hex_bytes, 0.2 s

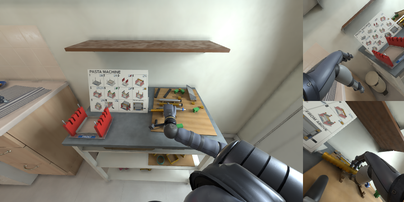R 107 495 515, 14 68 72, -3 -72 69, 17, tips 15 31 124, 24 63 125, 6 63 125, -10 40 57, -21 40 52. L -622 284 275, 11 93 36, -27 38 -89, 96, tips 15 12 123, 21 -106 124, 4 -106 125, -13 -107 122, -28 -104 102. Base. Head -33 39. Camera 537, 0 63 78, 100 0 0

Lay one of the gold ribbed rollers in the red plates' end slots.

7ED875797800800800F838008008008008008008008008007FD8117F3800800800800800800800800800000800800800800800800800800800800800800800800800800800800800800
